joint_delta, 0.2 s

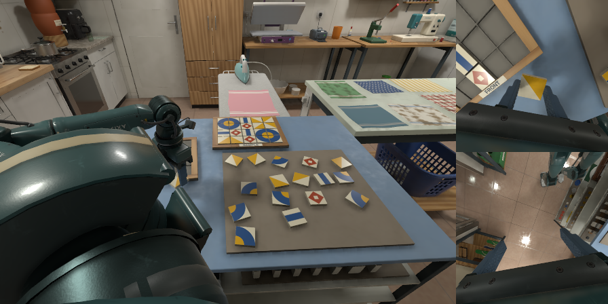R joints 13 116 14 116 -55 101 -150, 300 -375 1241, 0 0 -100, 0 100 0, 110. L joints 105 121 -110 121 -100 89 14, 209 515 974, -1 0 -100, 21 -98 0, 48. Torso joints 465. Base. Head 55 38. Camera 79 71 1406, 45 65 -61, 82 -57 0

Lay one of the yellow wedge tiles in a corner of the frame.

L482548533438504500283491 B500500500 E500500
